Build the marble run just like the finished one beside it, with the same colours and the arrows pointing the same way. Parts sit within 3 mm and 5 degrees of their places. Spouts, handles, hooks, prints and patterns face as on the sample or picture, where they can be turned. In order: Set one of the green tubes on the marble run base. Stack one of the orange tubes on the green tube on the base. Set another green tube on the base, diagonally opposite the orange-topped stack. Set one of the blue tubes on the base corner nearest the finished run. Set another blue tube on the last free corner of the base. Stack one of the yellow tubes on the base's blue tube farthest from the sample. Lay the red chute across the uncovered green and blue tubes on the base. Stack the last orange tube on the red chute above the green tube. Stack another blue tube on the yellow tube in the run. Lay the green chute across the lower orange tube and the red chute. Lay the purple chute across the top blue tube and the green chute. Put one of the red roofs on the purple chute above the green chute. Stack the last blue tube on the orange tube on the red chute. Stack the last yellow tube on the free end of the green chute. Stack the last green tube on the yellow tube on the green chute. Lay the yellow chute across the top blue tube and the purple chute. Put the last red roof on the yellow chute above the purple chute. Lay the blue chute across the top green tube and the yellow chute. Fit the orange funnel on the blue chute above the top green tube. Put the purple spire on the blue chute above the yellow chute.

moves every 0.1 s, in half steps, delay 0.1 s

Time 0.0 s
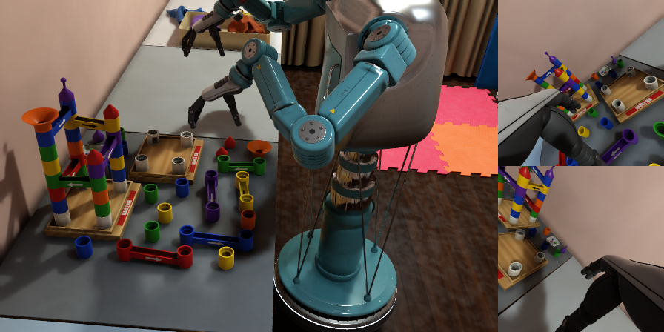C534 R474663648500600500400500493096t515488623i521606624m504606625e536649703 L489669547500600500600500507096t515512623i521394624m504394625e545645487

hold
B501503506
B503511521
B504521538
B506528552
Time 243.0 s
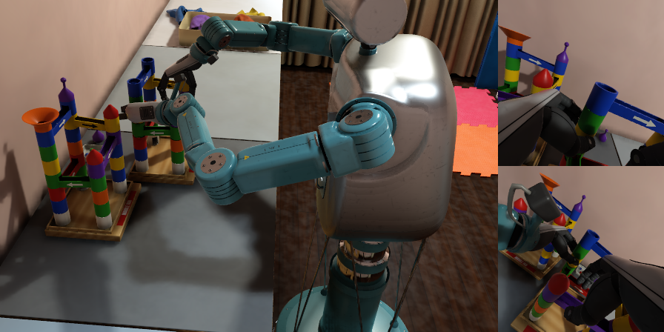C534 R461672578499599485400500507044t515517624i521576625m504576625e535642635 L433675568471547583594500533031t514477624i520431625m504431625e497657469

R500532503t500504500i500495500m500495500
R502528501i500496500m500495500
R500520500t500503500i500496500m500495500
R500510500t500504500i500496500m500495500
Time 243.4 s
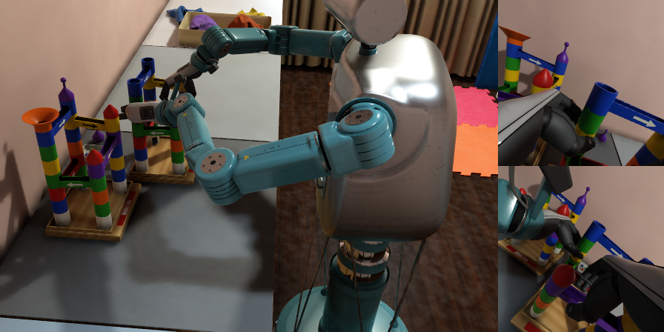C534 R461678578499599485400500507032t515522624i521570625m504569625e536645636 L433675568471547583594500533031t514477624i520431625m504431625e497657469

R500504500i500496500m500495500
Rt500504500i500496500m500495500
Rt500504500i500495500m500499500
Rt500504500i500495500
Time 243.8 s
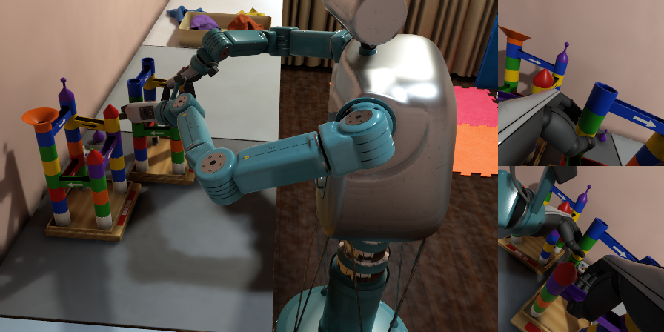C534 R461680578499599485400500507024t515526624i521565625m504564626e536646636 L433675568471547583594500533031t514477624i520431625m504431625e497657469

Rt500501500i501500500
Rt501511497i500493498m500494498
Rt502523492i499485494m500490496
Rt503532487i499478491m500487494
Rt503530488
Rt503531488m501487495 Lt505467488m500510497
hold
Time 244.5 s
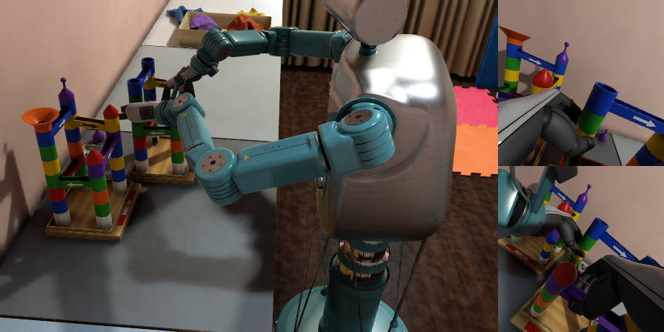C534 R461680579499599485400500507018t516530624i523562625m504563625e536646636 L433675568471547583594500533031t514477624i520431625m504431625e497657469

R500500500500498500500
hold
hold
R501502498
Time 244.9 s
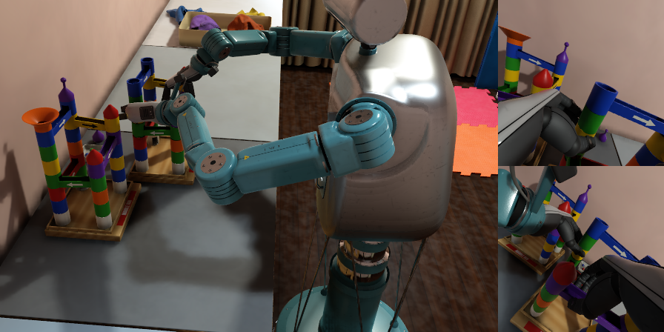C534 R461680579499599486400500506018t516530624i523562625m505563625e536646636 L433675568471547583594500533031t515477624i520431625m504431625e497657469

R500504497
R500506497
R500508497
R501514498
R503520500
R503526500t503531487
R503528500
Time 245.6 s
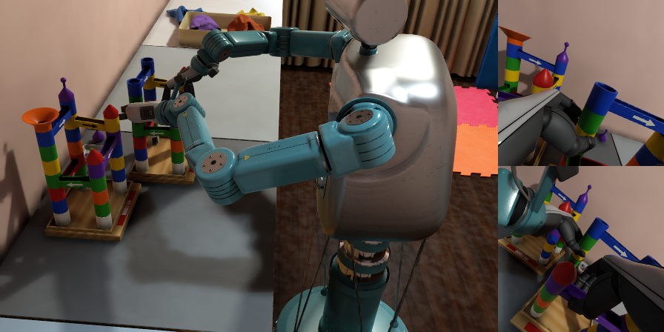C534 R461680578498599485400499506018t516529624i523562625m505562625e537646636 L433675568471547583594500533031t515477624i520431625m504431625e497657469

R503530502
R504532501500500497500
R504532501
hold
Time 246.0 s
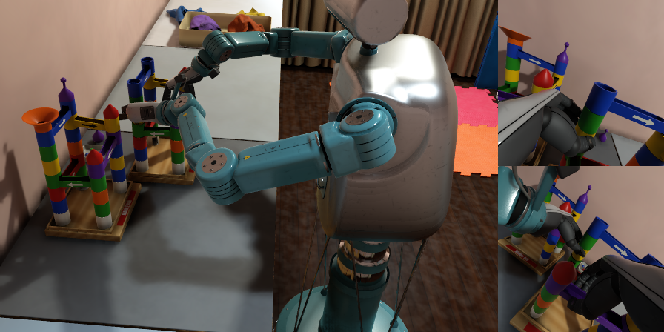C534 R461681578497599485400498506017t517529624i523562625m505562625e537647636 L433675568470547583594500533031t515477624i520431625m504431625e497657469

hold
L497498500
L497496500
L500494500500496500500
L500498500498492499500
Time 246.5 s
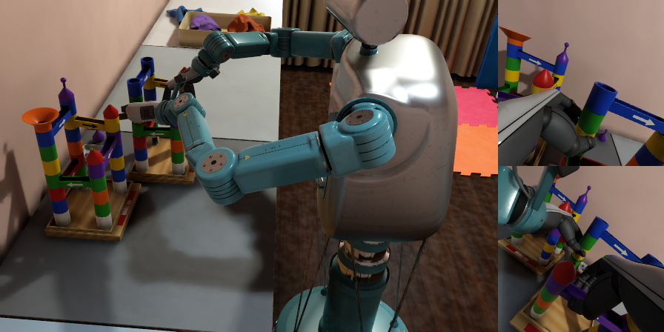C534 R461681578497599484400498506017t517529624i523562625m505562625e537647636 L433674568470547583594500533031t515477624i520431625m504431625e497657469

L499498502498492499500
L497498500500492500500
L499498502500494500500
L500500503500496500500
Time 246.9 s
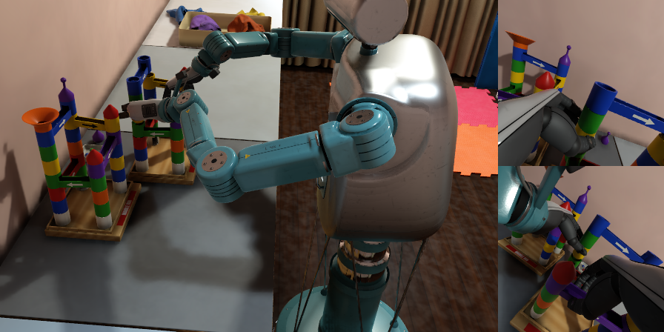C534 R461681578497599484400498506017t517529624i523562625m505562625e537647636 L433673568466548581592500539031t515477624i520431625m504431625e497657471

Lt503467488i501522492
hold
hold
hold
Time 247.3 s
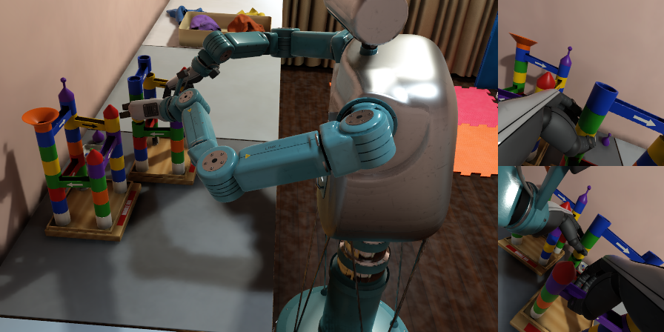C534 R461681578497599484400498506017t517529624i523562625m505562625e537647636 L433673568464548580591500540031t515477624i521431625m504431625e497657472

hold
L494502501
hold
hold
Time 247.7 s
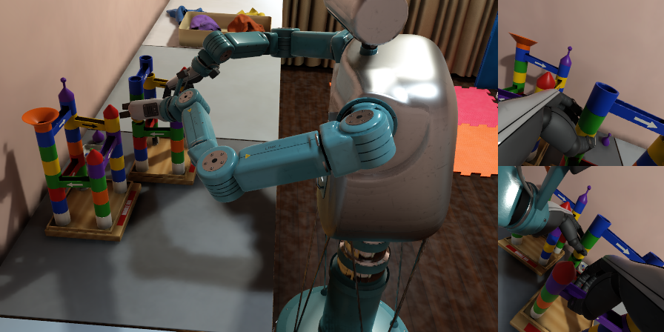C534 R461681578497599484400498506017t517529624i523562625m505562625e537647636 L433673568464548580591500540031t514477624i522431625m504431625e497657472

hold
R503516500t501521493i498487495m500492497
R500504500t500505499i499497499m500498499
R500502500t500499500i500501500m500501500
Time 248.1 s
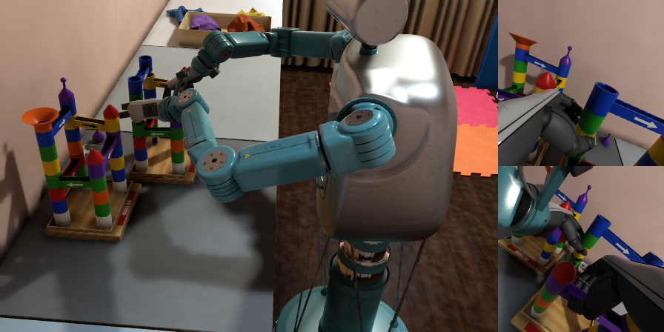C534 R461681578498599485400499506018t517529624i523562625m505563625e537647636 L433673568464548580591500540031t514477624i522431625m504431625e497657472

R501502498t500499500m500501500
Rt500499500i501502500m500502500 L500500500
Rt500498500i500502500m500502500
R500502500t500493500i500507500m500507500
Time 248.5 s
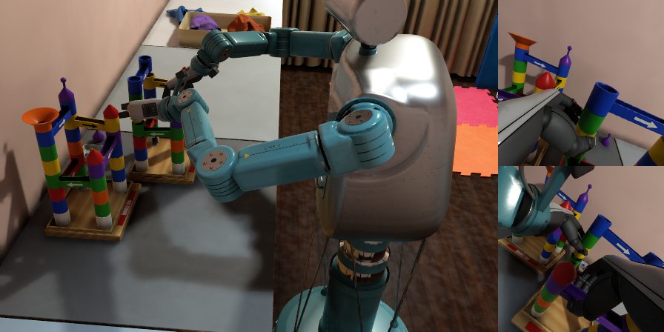C534 R461681578499599485400500506023t516527624i523565625m505565625e537646636 L433673568464548580591500540031t514477624i522431625m504431625e497657472

Rt499490500i499512500m500511500
Rt499492500i499510500m499509500 Lt505467488
Ri498505500
hold
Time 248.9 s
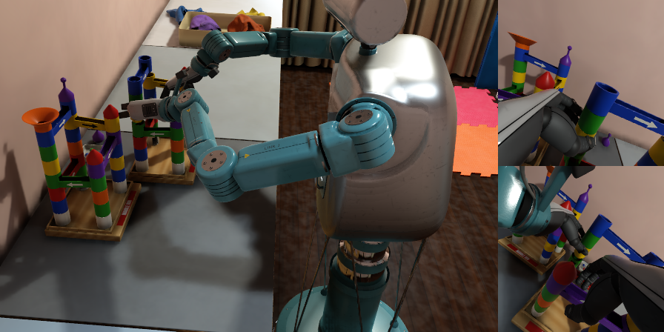C534 R461681578499599485400500506042t516518624i522576625m505575625e537646636 L433673568464548580591500540031t514477624i522431625m504431625e497657472

R500492503t500496500i499503500m500504500
R501472508t500496500i500504500m500505500e501480506
R502456517496498505500m500504500
R505456524489492512500
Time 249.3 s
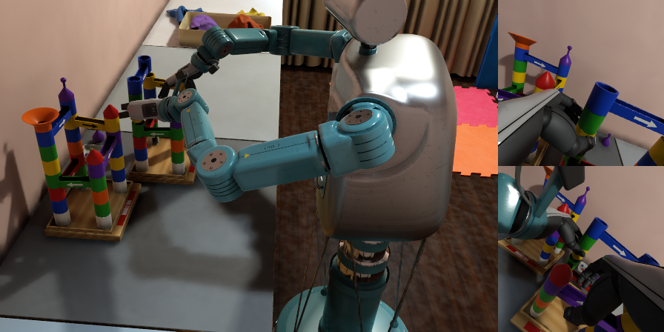C534 R461677579499599485400499506049t515515624i521579625m504580625e537645636 L433673568464548580592500540031t515477624i522431625m504431625e497657472

R510462527483488520500 L500502500500498500500
R511462528479488524500
R510462527478488526500
R510464523477486528500
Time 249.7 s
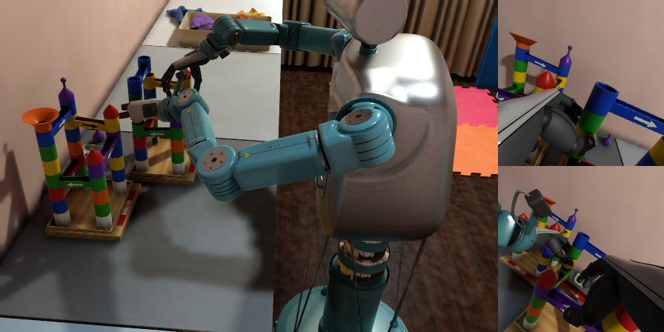C534 R462669584488596474401487500051t515514624i521580625m504580625e546644644 L433673568464548580591500541031t515477624i522431625m504431625e497657472

R512466521478486529500 L503490500
R513466520478488529500 L506468502
R514466515480490527500 L516444502504502498500t506467488e488474493
R513466510478490529500 L529428502511504496500e486472485
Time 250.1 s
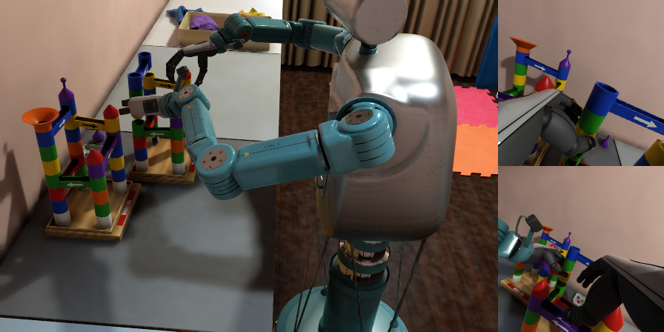C534 R464660588470585456407464494051t515514624i521580625m504581625e559644650 L434669568464548580591500541031t515477624i522431625m504431625e497656472

R514466505480490530500 L538424499517506490500e491480478
R514466501480490530500 L545430496526510485500e496494472
R517466498478492529500 L546440495532512484500e500504467
R516468495478492529500 L544452491533512482500e502512467
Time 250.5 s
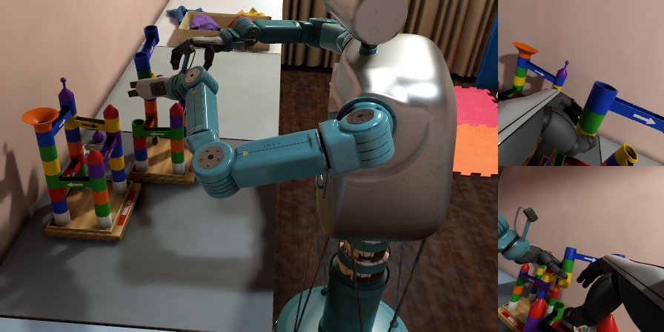C534 R467652589457569442417444495051t515514624i521580625m504581625e568644654 L442653568472537588593487535031t516477624i522431625m504431625e495652468

R516470492477494530500 L542458487533512482500e505516466
R517470488477496530500 L542464484533512482500e509520464
R519472482478496529500 L540468483533512482500e512524464
R521474478477496528500 L537474480533512482500e515528466
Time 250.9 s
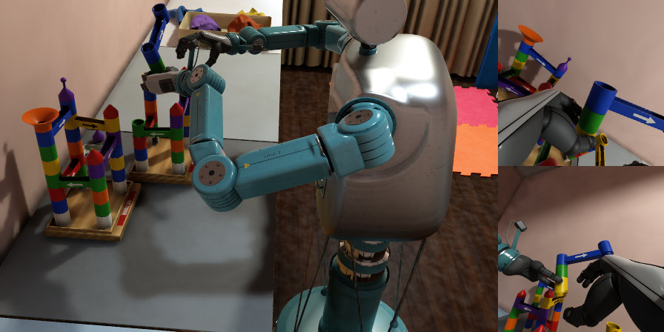C534 R470645586447548431431427502051t515514624i521580625m504581625e573646655 L452644566483518597592468522031t517477624i522431625m504431625e496655460

R522476477474498528500 L537478478533510482500e516530465
R522478477472500527500 L535480476533510482500e522534467
R524482475472502524500 L535482476533512482500e531550476
R525484474470502523500 L535484474535512484500e536554479
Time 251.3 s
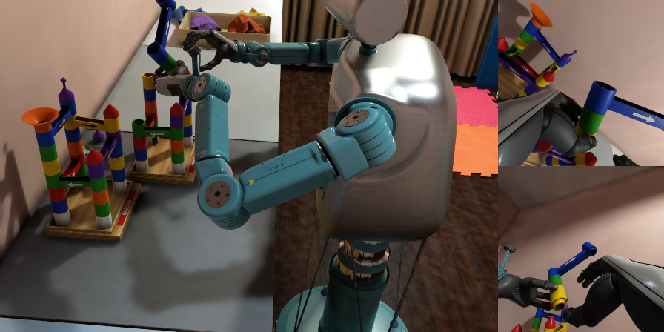C534 R474639581440524423447417516051t515514624i521580625m504581625e576659650 L460638561492496600588453505031t517477624i522431625m504431625e500662453

R525490474469502522500 L535486474533512482500e536552482
R526492472468502519500 L535482476533512482500t502467488i498522492e540554490
R526498472467500518500 L536482479532510484500
R528504473467500518500 L532482484527508488500
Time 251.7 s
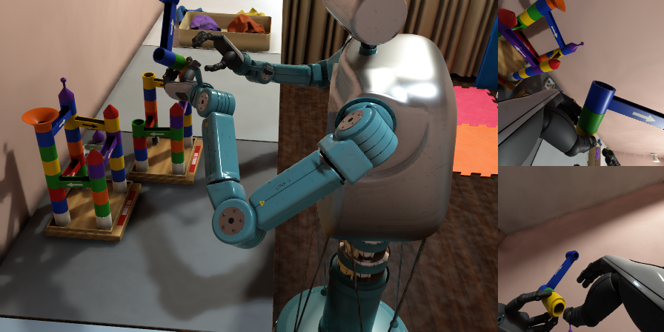C534 R480635576437497422460416536051t515514624i521580625m504581625e578674641 L468634556498472596581443485031t516477624i522431625m504431625e507673450

R524508475466500515500 L527484490520508490500e525530506
R520512477465498514500 L521486496513506492500e521526516
R516512479469496512500 L513488500508504496500e515518516
R509510482473496510500 L507492500e507508508
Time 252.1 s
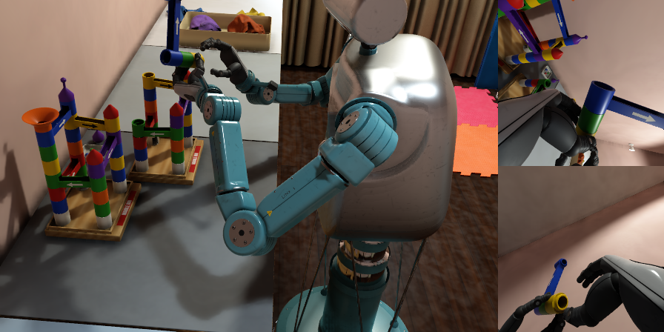C534 R485636571439471426469423556051t515514624i521580625m504581625e578684632 L473630553500460591576440474031t516477624i522431625m504431625e513680451

R504506485480496507500 L504498501503500500500e503504502
R497502488486496505500
R496500489493498502500
R495498494
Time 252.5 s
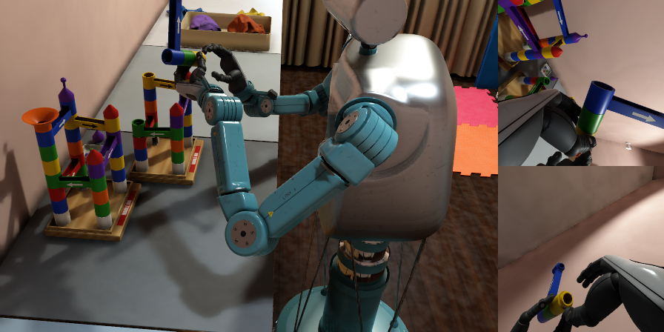C534 R485637568443458429470430565051t515514624i521580625m504581625e575689625 L474630553500458591575440472031t516477624i522431625m504431625e514681452

hold
hold
R500500500
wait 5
L503498500
hold
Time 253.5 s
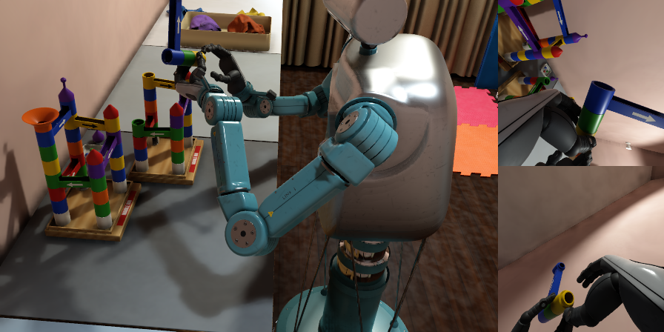C534 R485636567443458429470430565051t515514624i521580625m504581625e574689624 L474630553500458591575441472031t516477624i522431625m504431625e514681452

Lt502467488m501510496
hold
hold
R496492492504500495500t500504500i500496500m500496500
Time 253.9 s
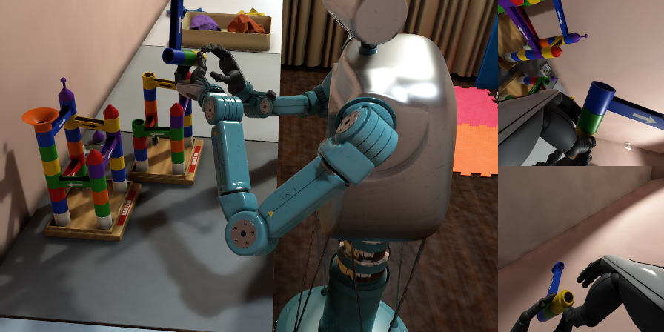C534 R485636567443458429470430565051t515514624i521580625m504581625e574689624 L474629553500458591575441472031t515477624i522431625m505431625e514681452

R489482484506500492500t500508500m500498500
R482478477506500492500t500503500i500498500
R480478473506500492500t500505500i500497500m500498500
R480482473t500498500i500499500
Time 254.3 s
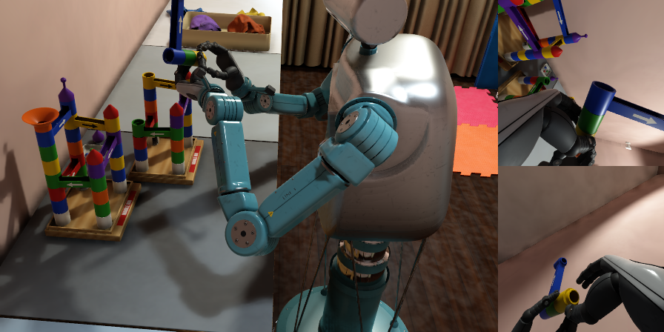C534 R482633564441463428467430563043t515519624i521577625m504578625e573691622 L474629553500458591575441472031t515477624i522431625m505431625e514681452

R482488477
R485492484i500501500
R490494487
hold
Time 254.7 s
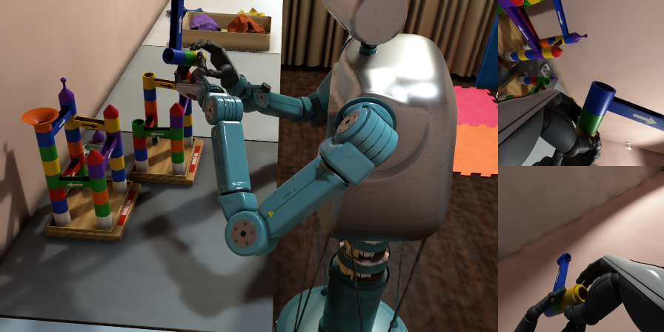C534 R478631559441465428466429562043t515517624i521576625m504576625e569693615 L474629553500458591575440472031t515477624i522431625m505431625e514681452

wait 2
Rt500503500i500498500m500497500
Rt500505500i500495500m500495500
Rm500495500
Rt500504500i500495500m500495500
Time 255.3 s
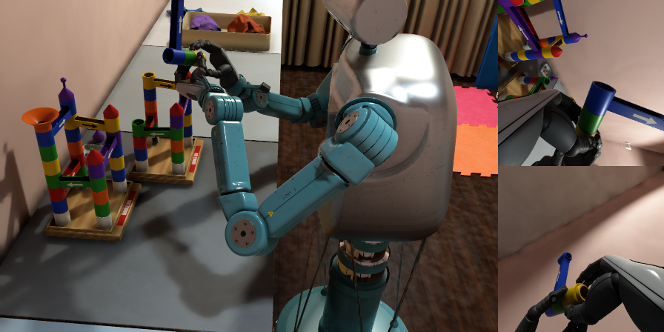C534 R478630559441465428466429562040t515519624i521574625m504574625e568693614 L474629553500458591575441472031t515477624i522431625m505431625e514681452

Rt500503500i500496500m500495500
Rt500504500i500496500m499500500
Rm500498499
Rt501517496i499490497m500494498
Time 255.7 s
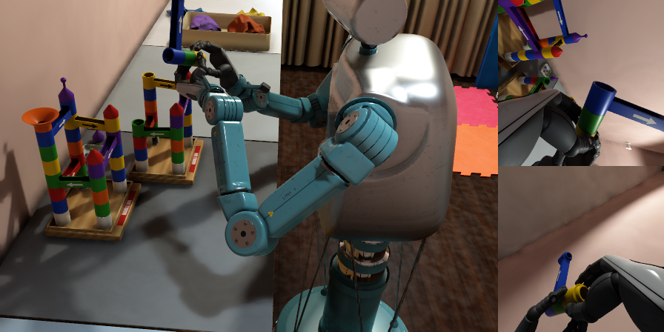C534 R478630559441465428466429562033t515522624i521570625m504570626e568693614 L474629553500458591575440472031t515477624i522431625m505431625e514681452

Rt502528491i499483494m501489496
Rt502523493i499486496m500492497
Rt502523493i499485496m500490497
hold
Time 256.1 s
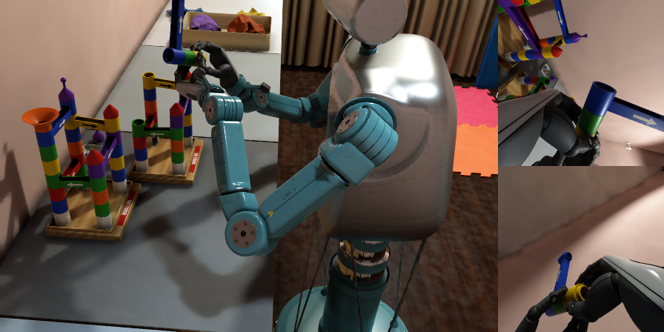C534 R478630559441465428466429562029t516524624i521568625m504570625e568693614 L474629553500458591575440472031t515477624i522431625m505431625e514681452

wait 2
Rt502526492i499483495m501489497
Rt502529490i499481494m501488496
Rt503532488i499479493m501487496
Rt502526492i500484495m501490497
Rt501523493i500486496m501491497
hold
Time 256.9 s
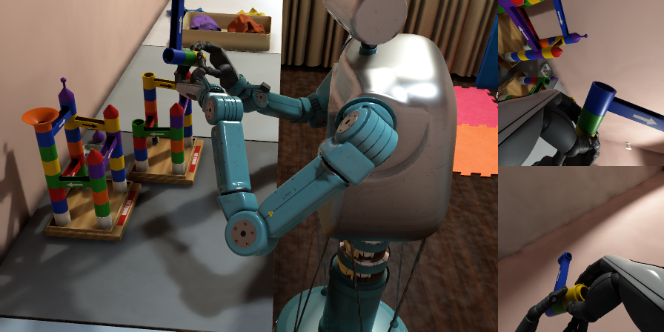C534 R478630559441465428466429562029t515524624i521568625m504569625e568693615 L474629553500458591575440472031t515477624i522431625m505431625e514681452

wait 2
Lt502483496i499511497m500506498
Lt501500500i500501500m500501500
Lt500501500i500499500m500499500
Lt500501500i500499500m500498500
Lt500501500i500498500m500498500
Lt500502500i500498500m500498500
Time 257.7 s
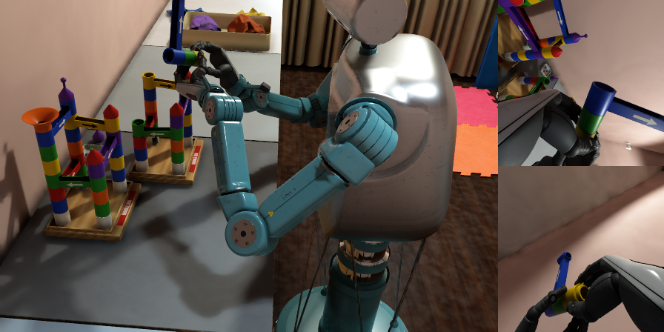C534 R478630559441465428466429562029t515524624i522568625m504570625e568693614 L474629553500458591575441472035t515479624i522429625m505429625e514681452

Lt500509500i500491500m500492500
Lt500510500i500489500m500490500
Lt500507500i499492500
Li499498500m500497500
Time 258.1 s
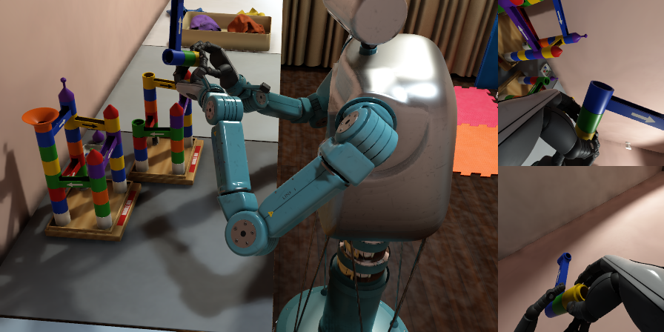C534 R478630559441465428466429562029t515524624i522568625m504570625e568693614 L474629553500458591575441472049t515486625i522421625m505421625e514681452

hold
Lt501500500
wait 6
L499508482
L499516462
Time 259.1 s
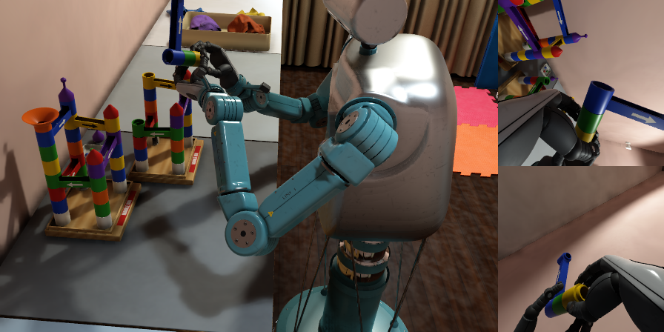C534 R478630559441465428466429562029t515524624i522568625m504570625e568693614 L474629553500458591575441472055t515488624i521418625m505418625e514681452

Rt503523493m500490497 L497522438
L492522424
L480510417
L467494418e508450406
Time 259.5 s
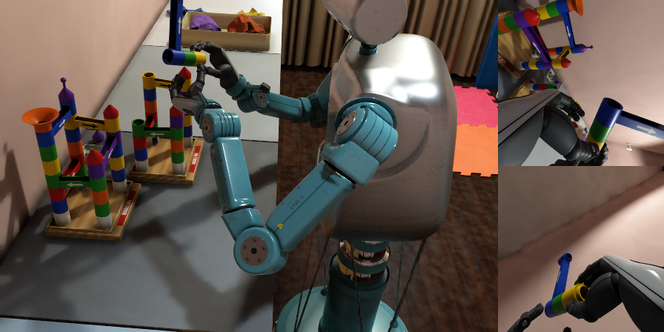C534 R478630559441465428466429562029t516524624i522568625m504569625e568693615 L473634540500458591575440472055t515488624i521418625m505418625e519681439

L454476425
L445458434
L441444446
L439438454
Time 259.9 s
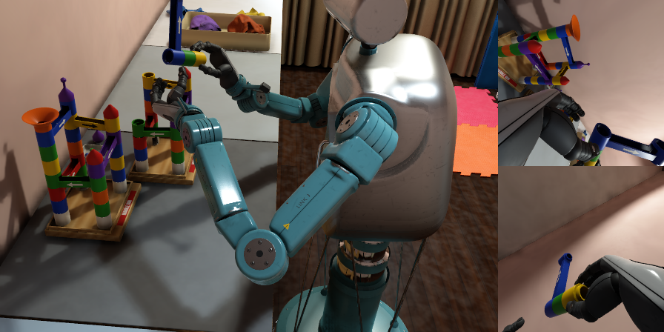C534 R478630559441465428466429562029t516524624i522568625m504569625e568693615 L463627524500458591575441472055t515488624i521418625m505418625e518669422

L438436463
L441436468
L451442476
L460454483
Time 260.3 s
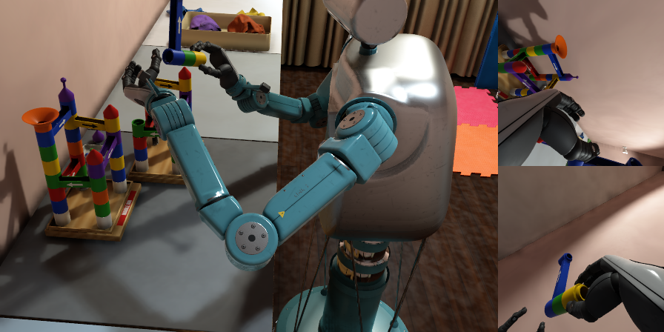C534 R478630559441465428466429562029t516524624i522568625m504569625e568693614 L450614517501458591576441472055t515488624i521418625m505418625e512658421

Rt501523493 L479474492
L492492497
hold
L500500500
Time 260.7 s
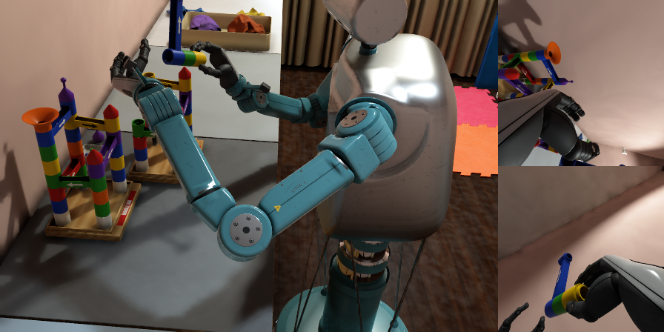C534 R478630559441465428466429562029t516524624i522568625m504569625e568693614 L446609515501458591575441472055t515488624i521418625m505418625e509655423

hold
B496501501
B486502505
B471504511
B458507517
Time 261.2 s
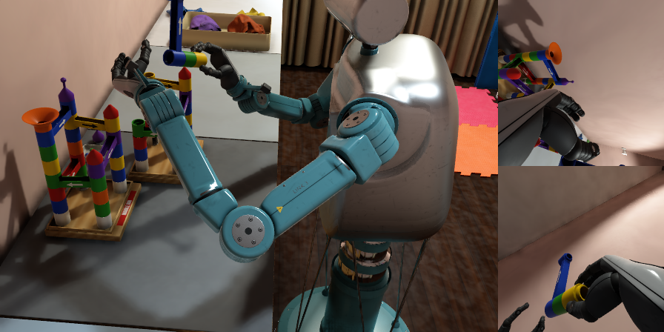C534 R480631557441465427465430562029t516524624i522568625m504569625e570693614 L448610514500458591575440473055t515488624i521418625m505418625e512655422

B448509520
B444509521
R500500500 B444508521
B449507520
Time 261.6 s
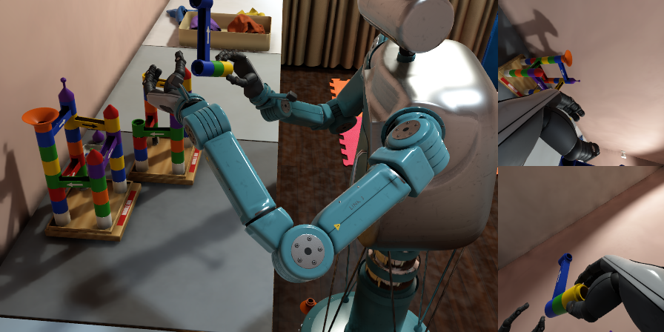C534 R499630543445465424462429560029t516524624i522568625m504569625e585693605 L469609498495458591577441477055t515488624i521418625m505418625e538655410

B459506516
B472505511
Rt500523493 B486503505
hold
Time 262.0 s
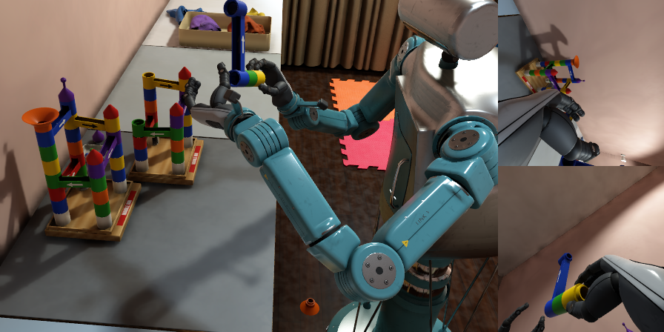C534 R516630532449465421459429558029t516524624i522568625m504569625e599693598 L489609486490458590578441481055t515488624i521418625m505418625e562655401

hold
hold
hold
hold
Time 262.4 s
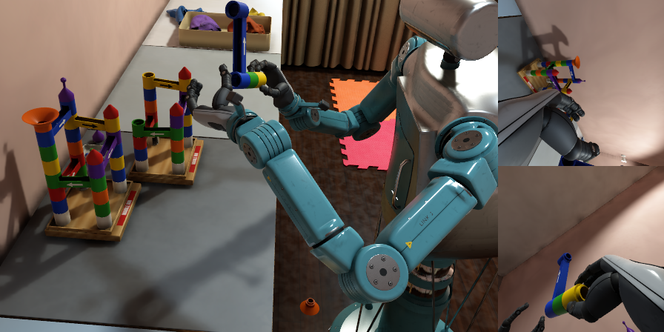C534 R516631532449465421459429558029t515524624i522568625m504570625e599693598 L489609485490458590578440481055t515488624i521418625m505418625e563655401

hold
R497510510503508500500
R494520521507516500500
R493530532510524500500
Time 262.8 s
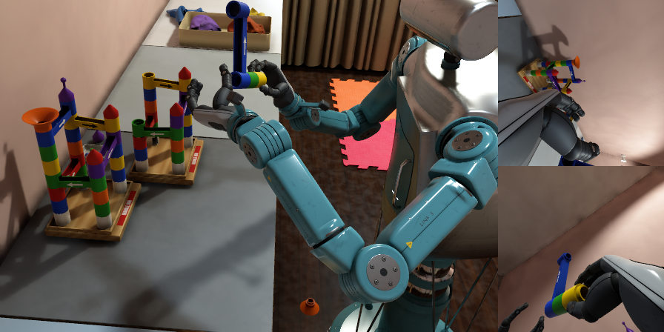C534 R516631533448466422460429558029t515524624i522568625m504570626e600694598 L489609485490458590578441481055t515488624i521418625m505418625e563655401

R493538542514528498500
R494544548517532498500
R496546552518534499500
R501548556518536499500
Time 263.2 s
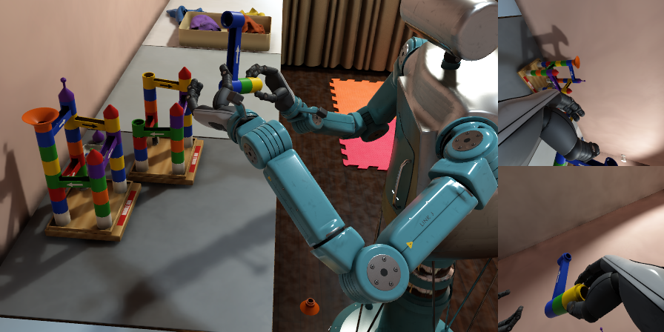C534 R514639542433474431471424558029t515524624i522568625m504570626e607695599 L490609485490458590578441481055t515488624i521418625m505418625e563655401

R505548556518536496500
R510548557516534495500t502526492i498484495m501488496
R514548558516534495500t503529490i498482494m501487495
R518548559518536493500t502526492i499484495m501489496
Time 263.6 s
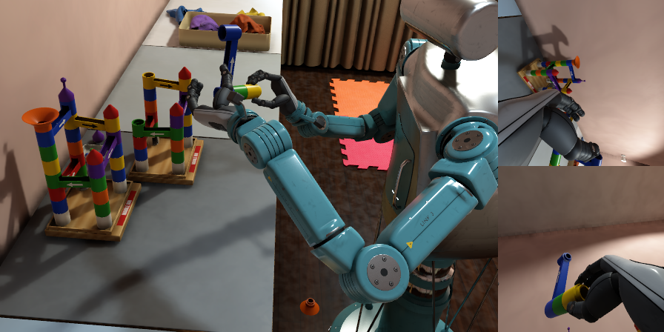C534 R514650554417484447483417553029t515524624i522568625m504569626e618696600 L490609485490458590578441481055t515488624i521418625m505418625e563655401

R524548561517536490500t502529490i499482494m501488495e561498498
R530550563517534490500t503532488i499480493m501487495e566494499
R535550566516534489500e568492493
R541548568514536488500e571492486
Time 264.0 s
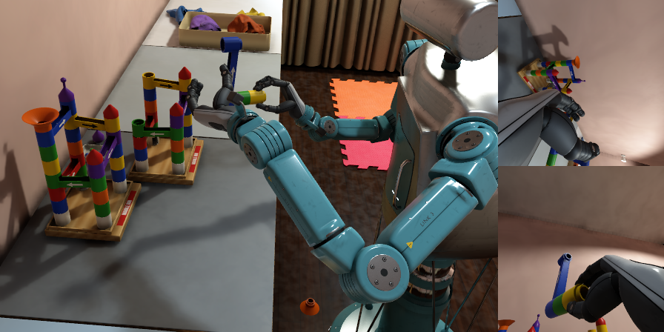C534 R519661568405495469490411545029t515524624i521568625m504569625e631696600 L490609485490458590578441481055t515488624i521418625m505418625e563655401

R547546568512536487500e573490482
R553546570511536486500e574486478
R556546572506536485500e573482472
R560544573505536484500e571480468
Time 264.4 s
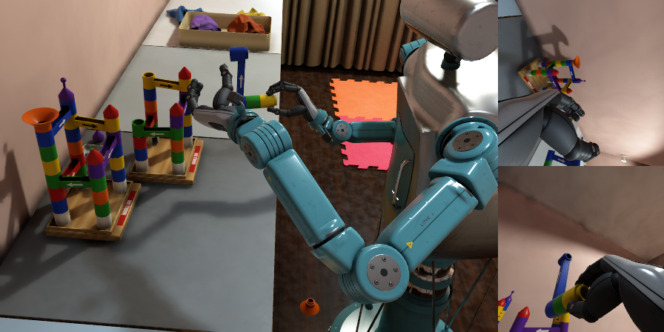C534 R529671584400506494492408538029t515525624i521568625m504569625e647693597 L490609485490458590578441481055t515488624i521418625m505418625e563655401

R563544572503536482500e568480463
R564544571499536482500e563480460
R564544571496536482500e555480456
R566546569494534481500
